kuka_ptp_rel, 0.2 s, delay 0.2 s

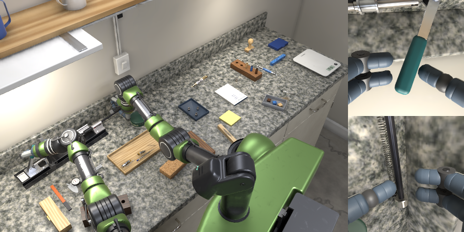R joints 16 61 48 -2 -104 -6, 842 -438 52, 68 -16 -72, 71 -10 69, 20, tips 0 -19 130, 12 18 131, -12 17 130. L joints -26 66 32 -68 -71 -49, 910 -14 117, 82 0 -58, 14 97 21, 27, tips 0 22 130, 12 -22 131, -12 -22 131. Torso joints 509. Base. Camera -104 412 1206, 42 -58 -70, -81 -58 -1

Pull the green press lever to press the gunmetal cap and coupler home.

R: PTP_REL {A1 -0.30, A2 0.66, A3 -1.20, A4 -0.76, A5 -0.19, A6 0.71}
L: GRIP(26.9)
